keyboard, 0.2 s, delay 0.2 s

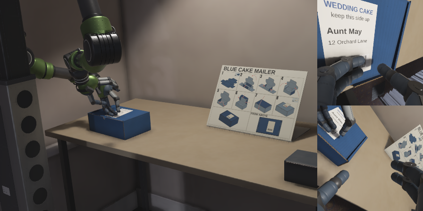R -236 419 1738, 66 56 51, 68 -73 -7, 70, tips 0 -44 146, 12 42 146, -12 43 146. L -238 533 1891, 41 83 -38, 60 -56 -57, 22, tips 0 21 146, 12 -17 146, -12 -18 146. Base. Camera 1423, -2 26 96, 100 7 0

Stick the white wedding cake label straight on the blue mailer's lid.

L> a4 r19 w4 i1 l1 z54 thumb 0 11 0 index 0 -18 -3 middle 0 -17 -2
